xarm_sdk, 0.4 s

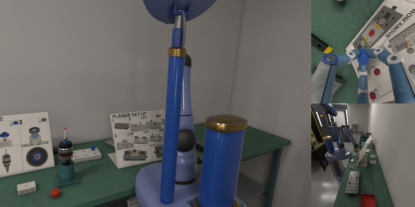R 384 -200 127, 5 4 -100, 99 12 6, 15, tips 0 -16 146, 14 8 146, -13 7 146. Base. Camera -664 606 641, 82 -52 -23, -53 -85 5
arm.set_servo_cartesian([384.4, -199.6, 126.5, 176.8, -1.9, 97.0])
arm.set_gripper_position(92)
arm.move_thumb(0.0, -15.9, 146.1)
arm.move_index(14.4, 7.8, 145.9)
arm.move_middle(-12.6, 7.5, 146.2)
base.move(0.0, 0.0, 0.0)

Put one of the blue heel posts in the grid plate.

arm.set_servo_cartesian([378.9, -302.3, 116.6, 177.0, -0.9, 97.6])
arm.set_gripper_position(4)
arm.move_thumb(0.0, 4.8, 134.8)
arm.move_index(-9.7, -7.0, 129.0)
arm.move_middle(11.4, -8.3, 129.2)
base.move(0.0, -0.1, 0.0)
